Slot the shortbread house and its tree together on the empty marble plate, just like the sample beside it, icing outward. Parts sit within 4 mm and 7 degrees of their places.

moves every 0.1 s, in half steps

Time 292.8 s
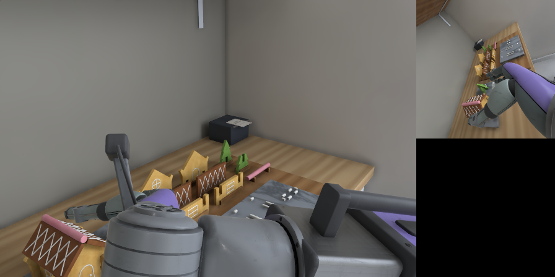C522 R469567350423530557564528571093t515490622i521603619m504605623r487605619l472601598e513554306

R502498501
R502496501
R502486501e498488499
R502474501e498476499
R502462501e498464499
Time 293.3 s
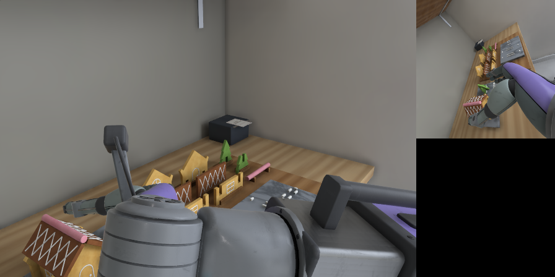C522 R469564350423530557564528571093t515490622i521603619m504605623r487605619l472602598e513551306

R502452501e498454499
R502442501e497446500
R503442503e500446500
R503454503e500456500
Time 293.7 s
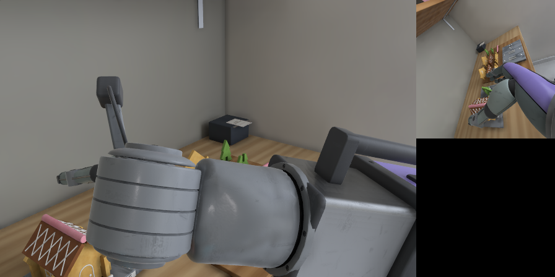C522 R469553350423531557564528571093t515490622i521603619m504605623r487605619l472602598e513541306

R502456501e498458499
R502456501e498456499
R502452501e498454499
R502452501e498454499
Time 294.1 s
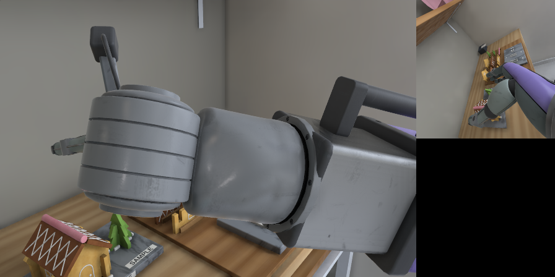C522 R469544350423531557564528571093t515490622i521603619m504605623r487605619l472602598e513531306

R502452501e498454499
R502450501e498452499
R503452503e500454500
R503452503e500454500
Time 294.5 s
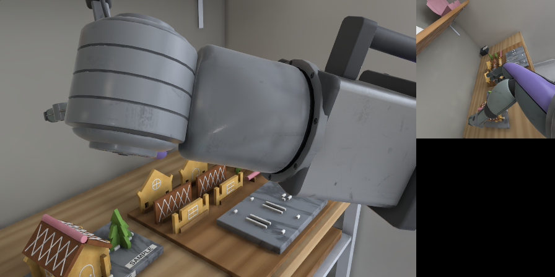C522 R469534350423531557564528571093t515490622i521603619m504605623r487605619l472602598e513522306

R502452501e498454499
R502452501e498454499
R502458501e498460499
R502470501e501468498
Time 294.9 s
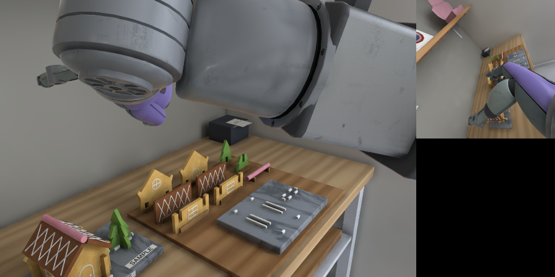C522 R469525350423531557564528571093t515490622i521603619m504605623r487605619l472602598e513512306

R502482501
hold
hold
hold
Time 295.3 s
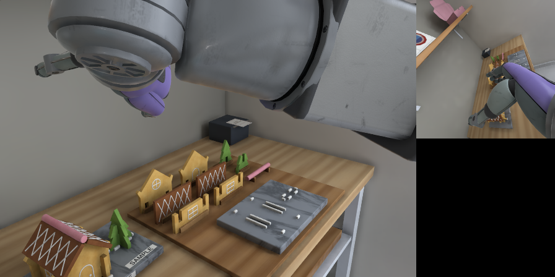C522 R469523350423531557564528571093t515490622i521603619m504605623r487605619l472602598e513510306

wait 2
Ri499500500m500495501r500499500
Ri497500500m500474499r500482503l500494503
Ri495500500m501446484r501452496l501474507
Rm502441468r502437475l507445495
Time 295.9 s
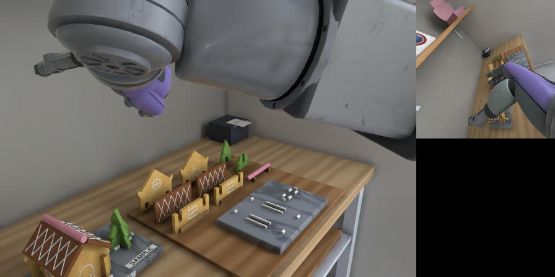C522 R469523350423531557564528571086t515490622i518603619m504579622r488586622l472594602e513510306

Ri497500500m502458466r503447462l509441475
Rr503471463l508458467
Rm501494490r501491482l504484477
Rr501498495l502495489
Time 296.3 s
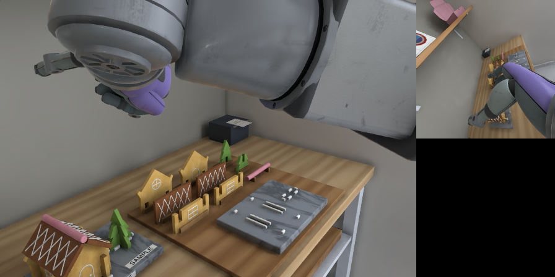C522 R469523350423531557564528571065t515490622i516603619m506537588r491533583l480534576e513510306

Rr500499497l501499496 B499499500
Rm500500499r501499495l501499497 B492495500
B479488500
B467480500
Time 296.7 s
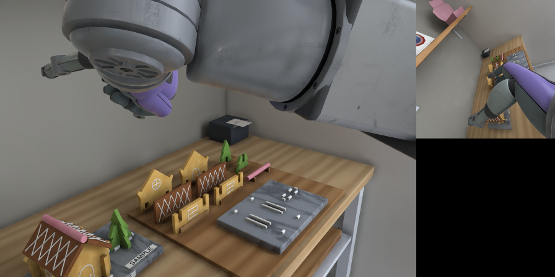C522 R472524349424531557564528571065t515490622i516603619m506536587r491532579l481533571e518510305

B460475500
B460475501
B465478501
B477486500
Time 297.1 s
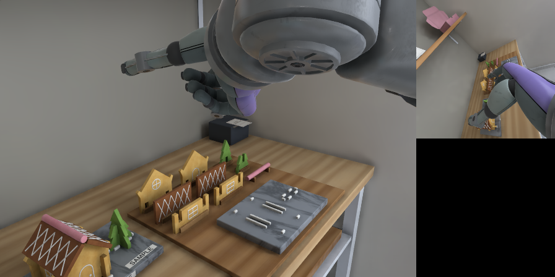C522 R494523346423530557564528572065t515490622i516603619m506536587r492532578l482533571e538510302

hold
hold
hold
hold
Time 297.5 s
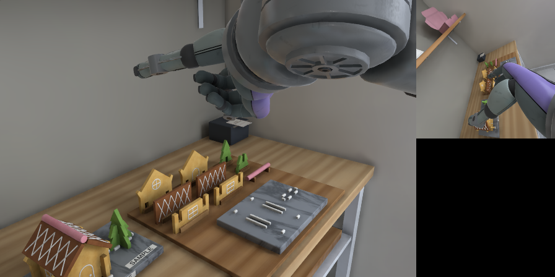C522 R495523346423531557564528572065t515490622i516603619m506536587r492532578l482533571e540510302

hold
hold
hold
R502500504
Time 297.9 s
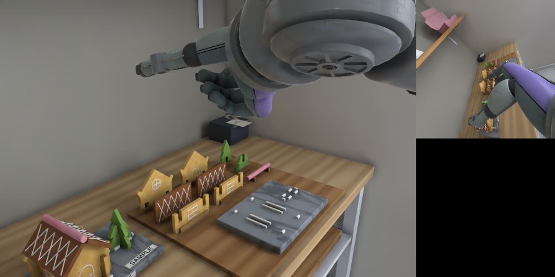C522 R496523346423531557564528572065t515490622i516603619m506536587r492532578l482533571e540510302

R506502512504498501500t500504500i500497501
R508508525509494502500t500508500i500494502
R513516544514488501500t500510500i500491503
R514524565522484502500t500511500i500490503
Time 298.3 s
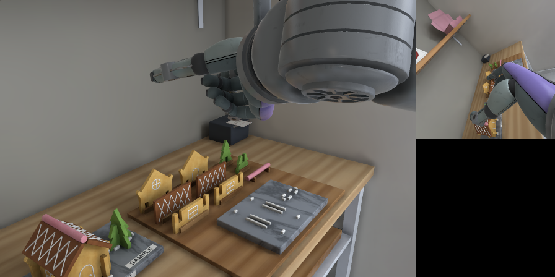C522 R497525352420526554559523577053t515499622i516596621m506536587r492532578l482533571e544514306

R500530585526482500500t500511500i499489502
R483532600530482498500t500511500i499489502
R474534605531484494500t500510500i500489501
R473536609528484492500t500508500i500490501
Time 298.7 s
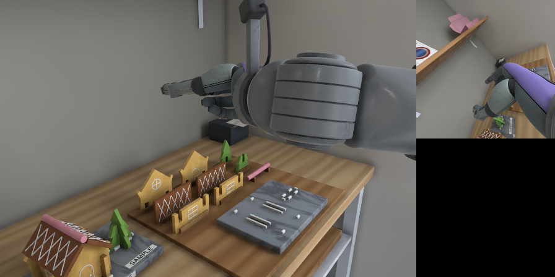C522 R493532372414517548550504587033t515511622i515583623m506536587r492532578l482533571e548527322

R478538609523486488500t500506500i500490500
R488538609521490486500t500504500i500490500
R498540610519492487500t500505500
R505540610517492485500t500506500
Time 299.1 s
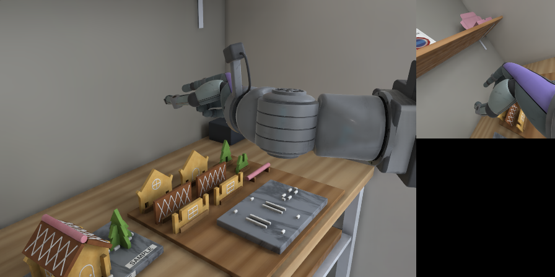C522 R490540394412518544542487590022t515517622i515572623m506536587r492532578l482533571e548538341

R514540612515492484500t500497500i500498500
R521542610514492486500t500501499i500494499m500499498r500499498l501500498
R530542609513492485500t500498500i499500500m500500501r499500500l501500500
R535540606511492483500t500503500i500502500m500500501
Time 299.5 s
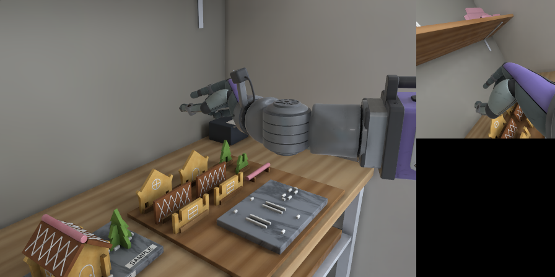C522 R494549416412524540534474590020t515518622i515569623m506536586r491531578l482532570e553546360

R543540605510492482500t500505500m500501501l500500501
R549540602508492481500t500502500i500501500
R557542598508492481500t500505499i500495499m500500498r500499498l501500499
R561540593506490479500t500501500i499500500m499500500r500500499l501500500
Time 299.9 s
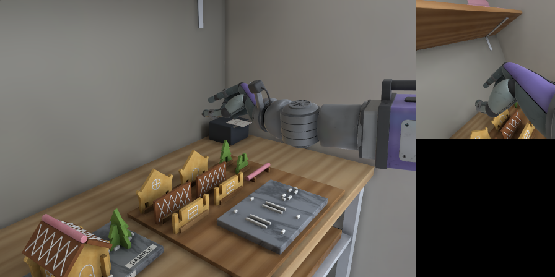C522 R503557434413532537526466590017t515521622i515570623m506537587r491532578l481532570e562551378

R566542590505488478500t500503500i500498500m500499500
R570542585505486478500t501506499i501496500m500499498r500499498l501500499
R563546587503482477500t500501500i500502500m501500500r501500500l500500501
R550548590501480477500i500503500m500501501
